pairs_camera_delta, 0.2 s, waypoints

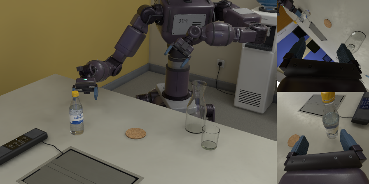R -262 20 1798, 3 74 -68, -100 4 0, 94. L 186 -170 1891, -59 79 -15, 79 61 7, 94. Camera 918, 2 -91 -41

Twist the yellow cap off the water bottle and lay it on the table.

R: position x=-15 y=+31 z=+7 rotation rx=-5.9 ry=+1.7 rz=+3.1 | L: position x=+3 y=+5 z=+0 rotation rx=-1.4 ry=+7.4 rz=-5.6
